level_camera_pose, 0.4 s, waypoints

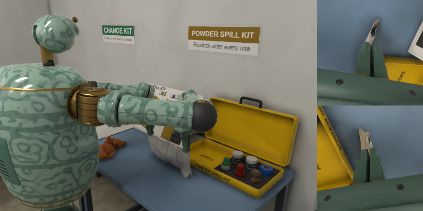R 107 516 981, -4 100 -3, -76 -5 -64, 3. L -47 517 1160, 9 99 8, 76 -12 64, 3. Base. Camera 653, 0 31 95, 100 2 0
R527629495496600497424495436003 L488629540509599508576488564003 B500500500

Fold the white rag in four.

R514639485492599493424489436005 L476640529505600505576493564006
